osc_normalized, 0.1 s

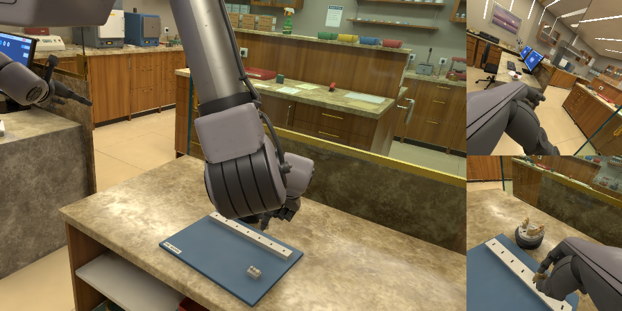R 343 -375 73, -11 30 -95, 97 -18 -16, 0, tips 14 36 124, 21 58 125, 5 45 63, -12 42 55, -28 40 51. L 422 217 310, 80 -37 -47, -43 -90 -3, 96, tips 15 12 123, 26 -105 124, 5 -106 125, -16 -106 122, -40 -102 103. Base. Camera -429 -424 580, 90 18 -39, 23 -97 9

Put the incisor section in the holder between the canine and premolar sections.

[0.044, 0.037, 0.012, -0.006, -0.008, -0.105, 1.00, 0.000, 0.000, 0.000, 0.000, 0.000, 0.000, 0.000, 0.000, 0.000, 0.000, 0.000, 0.000, 0.000, 0.000, 0.000, 0.000, 0.000, 0.000, 0.000, 0.000, 0.000, -1.00, 0.000, 0.000, 0.000, 0.000, 0.000, 0.000, 0.000, 0.000, 0.000, 0.000, 0.000, 0.000, 0.000, 0.000, 0.000, 0.000, 0.000, 0.000]
